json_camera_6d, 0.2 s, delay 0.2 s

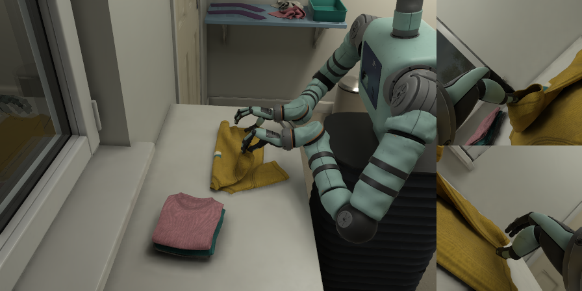R 85 -71 1320, -70 55 46, -71 -61 -36, 35, tips 12 15 104, 18 63 105, 3 64 105. L 80 11 1120, -68 57 47, 73 59 34, 0, tips 12 -31 106, 16 -40 105, 5 -38 106. Base. Camera 1542, 1 -82 -58
{"right": {"position": [0.085, -0.071, 1.320], "rotation": [-0.080, 0.574, -0.815, -0.709, -0.608, -0.358], "gripper": 0.035, "thumb": [0.012, 0.015, 0.104], "index": [0.018, 0.063, 0.105], "middle": [0.003, 0.064, 0.105]}, "left": {"position": [0.080, 0.011, 1.120], "rotation": [0.082, -0.573, 0.815, 0.733, 0.589, 0.341], "gripper": 0.000, "thumb": [0.012, -0.031, 0.106], "index": [0.016, -0.040, 0.105], "middle": [0.005, -0.038, 0.106]}, "base": [0.000, 0.000, 0.000]}

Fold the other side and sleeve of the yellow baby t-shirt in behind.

{"right": {"position": [0.084, -0.071, 1.320], "rotation": [-0.080, 0.574, -0.815, -0.709, -0.607, -0.358], "gripper": 0.036, "thumb": [0.013, 0.015, 0.104], "index": [0.018, 0.062, 0.105], "middle": [0.003, 0.064, 0.105]}, "left": {"position": [0.070, -0.009, 1.106], "rotation": [0.083, -0.576, 0.813, 0.782, 0.543, 0.305], "gripper": 0.000, "thumb": [0.015, -0.054, 0.098], "index": [0.016, -0.029, 0.100], "middle": [0.004, -0.032, 0.102]}, "base": [0.000, 0.000, 0.000]}
